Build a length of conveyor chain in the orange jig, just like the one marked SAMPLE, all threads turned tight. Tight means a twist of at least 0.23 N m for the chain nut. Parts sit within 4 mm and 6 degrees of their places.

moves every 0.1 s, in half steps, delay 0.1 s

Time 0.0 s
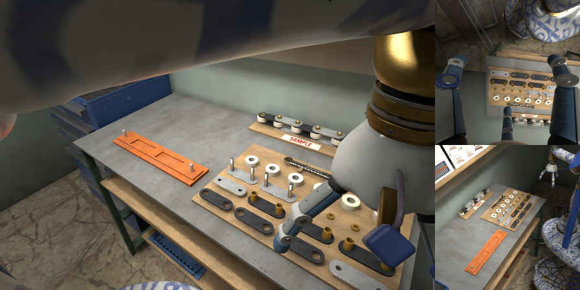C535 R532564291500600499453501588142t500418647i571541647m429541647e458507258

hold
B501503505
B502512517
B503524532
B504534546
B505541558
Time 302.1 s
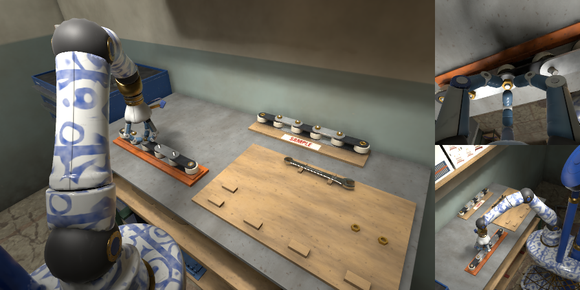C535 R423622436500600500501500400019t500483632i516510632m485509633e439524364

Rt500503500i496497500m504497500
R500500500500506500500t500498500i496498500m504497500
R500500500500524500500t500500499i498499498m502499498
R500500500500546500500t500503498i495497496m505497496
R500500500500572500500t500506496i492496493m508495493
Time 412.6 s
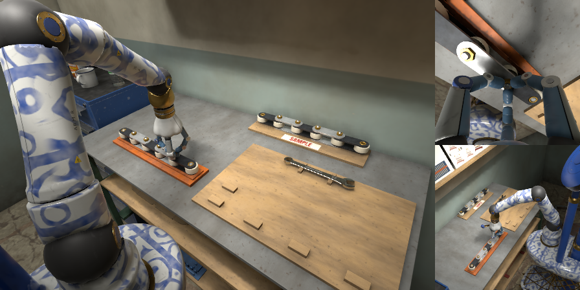C535 R453623412500600500586500449012t500486632i513507632m489507632e428515349

R502502502500534500500i477490480m520487481e485504505
R502502502500524500500
hold
hold
R502502502500492500500t500513491i481492485m516489486
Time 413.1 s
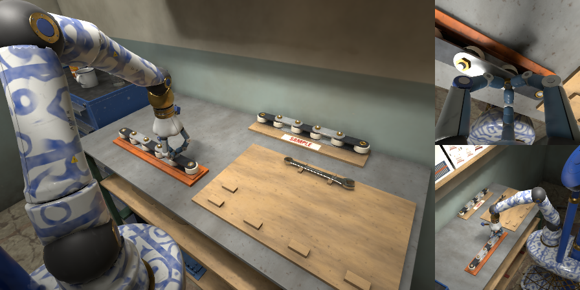C535 R453623412500600500575500434013t500486632i514506632m490509632e426516349

R504502501500478500500t500504497i493497496m506496496
R502502502500466500500t500499500i501500500m500501500
R502502500500458500500t500498500m499501500
R502502500500472500500t500497500i503501500m499502500
R502502500500490500500t500497500i503501500m498502500
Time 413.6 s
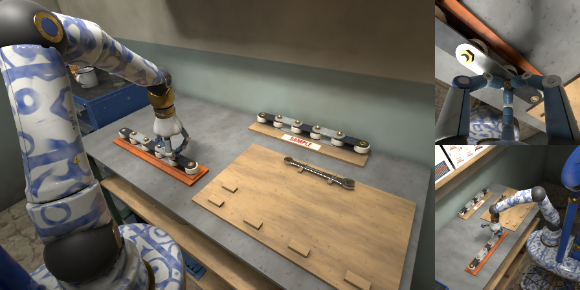C535 R453623412500600500590500456015t500484632i514507632m488508633e428515349

Rt500494500i505503500m494504500
Ri503503501m493503500
Rt500497501m495501500
hold
Ri500501500
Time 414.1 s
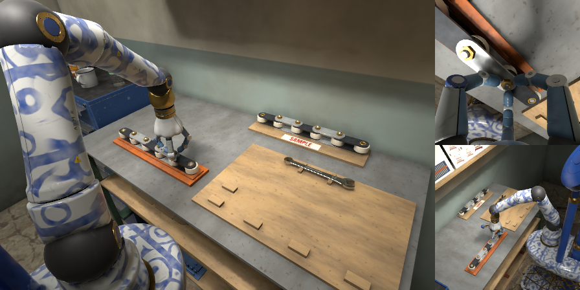C535 R453623412500600500591500458027t500478633i518510633m482511633e428515349

hold
hold
R500478500t500495500i505503500m495502500
R500454500t500490501i509506500m491505500
R496432499t500487504i514508506m486507506
R489416496t500485511i515508512m486508512
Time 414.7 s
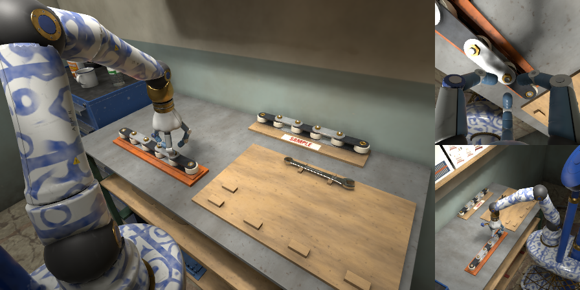C535 R453614413500600500591500458045t500469634i526515634m474515634e429513344

R476408492t500489510i511506511m489506511
R463410488t500494507
R453422486
R451438486t500498502
R458456489t500499500
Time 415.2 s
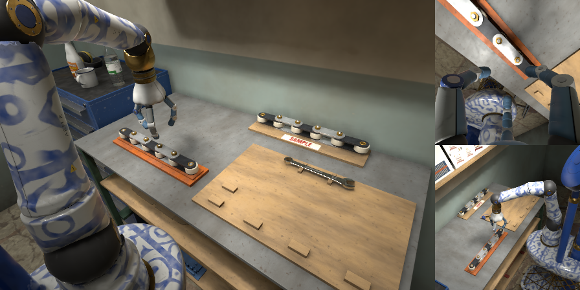C535 R443592409501600501591500458069t500458646i537521645m463521645e432508331

R470472491t500499500
R483488495
Rt500499500
hold
hold
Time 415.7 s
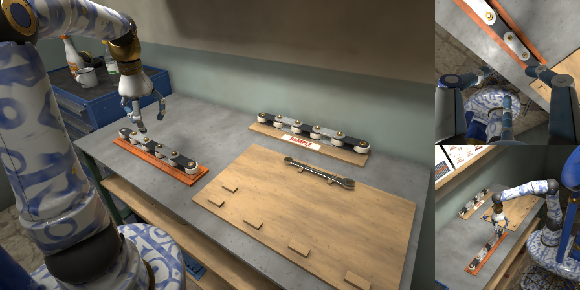C535 R439588408501600500591499458070t500457646i537521645m463521645e432508328

hold
hold
hold
hold
hold
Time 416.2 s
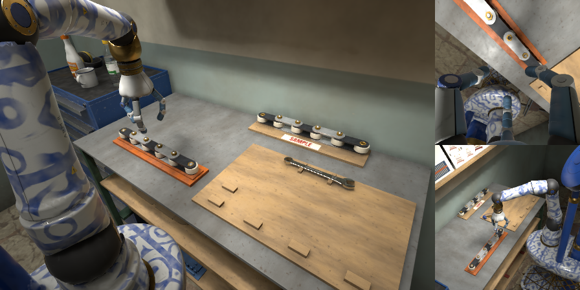C535 R439588408501600500591500458070t500457646i537521645m463521645e432508328

hold
hold
hold
hold
hold
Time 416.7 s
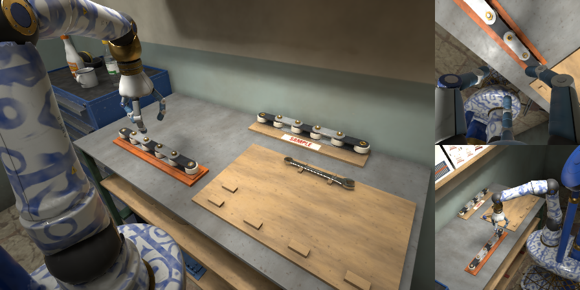C535 R439588408501600500591500458070t500457646i537521645m463521645e432508328

done
